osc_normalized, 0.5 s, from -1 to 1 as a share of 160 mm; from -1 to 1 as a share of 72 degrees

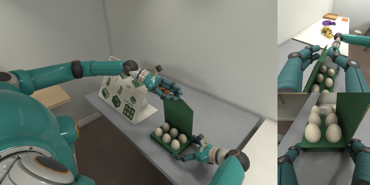R 544 -229 26, 5 86 -51, 100 -2 6, 108, tips 0 -64 146, 12 61 147, -12 62 147. L 566 -151 259, 28 -88 -38, -95 -31 2, 18, tips 0 18 146, 12 -17 147, -12 -17 146. Base. Camera 89 -478 644, 54 65 -54, 74 -67 -6

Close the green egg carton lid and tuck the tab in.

[0.000, 0.000, 0.000, 0.000, 0.000, 0.000, -0.48, 0.000, 0.000, 0.000, 0.000, 0.000, 0.000, 0.000, 0.000, 0.000, -0.464, -0.004, -0.190, -0.078, 0.192, 0.179, 0.72, 0.000, 0.000, 0.000, 0.000, 0.000, 0.000, 0.000, 0.000, 0.000, 0.000, 0.000, 0.000]
